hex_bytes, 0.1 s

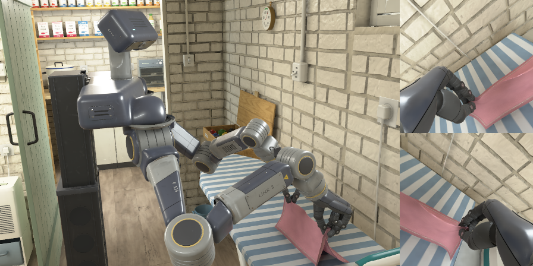R 306 504 865, -3 100 6, 97 1 25, 0, tips 19 44 122, 25 56 126, 6 50 122, -10 43 56, -22 42 50. L 267 500 1055, 2 100 -6, -97 0 -23, 0, tips 16 -31 124, 22 -44 124, 6 -44 123, -10 -43 56, -22 -42 51. Base. Camera 651, -1 26 96, 100 3 0

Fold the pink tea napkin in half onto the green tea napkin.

8097FD7B57F781480EFFF8008008008008008008008008008008008008008008008007F97AE809816800FFF800800800800800800800800800800800800800800800800800800
